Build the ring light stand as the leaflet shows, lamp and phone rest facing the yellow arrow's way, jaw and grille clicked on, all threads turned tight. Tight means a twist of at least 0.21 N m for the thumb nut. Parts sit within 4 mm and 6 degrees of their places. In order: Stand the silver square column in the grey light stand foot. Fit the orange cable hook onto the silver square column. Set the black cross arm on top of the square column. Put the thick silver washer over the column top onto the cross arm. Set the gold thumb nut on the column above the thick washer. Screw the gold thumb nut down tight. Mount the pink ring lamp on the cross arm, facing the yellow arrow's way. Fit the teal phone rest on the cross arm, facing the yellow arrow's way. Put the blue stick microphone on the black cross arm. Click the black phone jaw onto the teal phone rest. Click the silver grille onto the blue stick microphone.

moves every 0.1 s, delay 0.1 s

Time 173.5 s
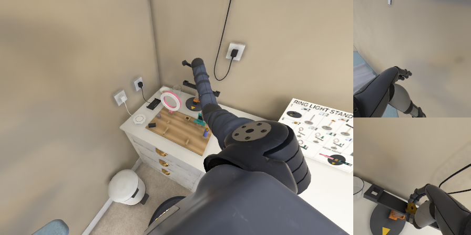C550 R543627439497600500561501579023t515528624i524565625m507568625r490540559l479540553e540597343 L346569220465561571589500545096t515512623i521394624m504394625r487393622l472396602e421540125 E458549

R500500500499532500500r500501499l500501499
R500500500499528500500i499495499m499495499
R501499500499521500500t502507499i500496499m499499500r499501499l500501499
R501499500500514500500t504508499m500498500r499501499
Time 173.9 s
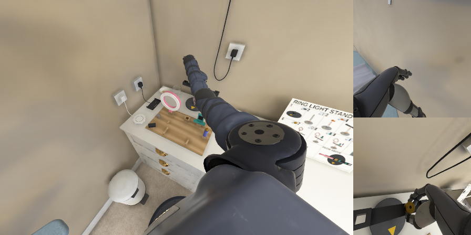C550 R543627439498600500595502531023t514527624i524566625m506565624r490542557l478541552e531581351 L346569220465561571589500545096t515512623i521394624m504394625r487393622l472396602e421540125 E458549

R500500500500507500500t505510498i499495499m500497499
R500500499t506511498i498494499r500501499
hold
R500500500i499494498
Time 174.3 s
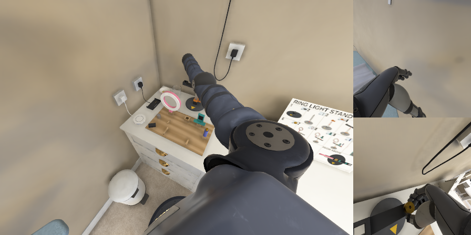C550 R543627439498600501598502518024t513527624i524567626m506565625r490542556l478542551e530569354 L346569220465561571589500545096t515512623i521394624m504394625r487393622l472396602e421540125 E458549

R500500501500499500500t505508498i499496498m500498499
R500500501500495500500t501502500i500499500m500499500
R500500500500489500500t500499500i500501500m500501500
R500500499500481500500t500497500i500502500m500502500
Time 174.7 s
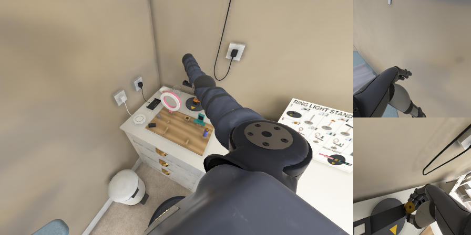C550 R543627439498600500598502520024t513527624i524567625m506565625r490543556l478542551e530573353 L346569220465561571589500545096t515512623i521394624m504394625r487393622l472396602e421540125 E458549

R500501499500474500500t500497500i500503500m500504500
R501500499501470500500
R501500500501465500500t501499500i500502500r500499502l500499501
R501500500501456500500m500501500r500498504l500498504
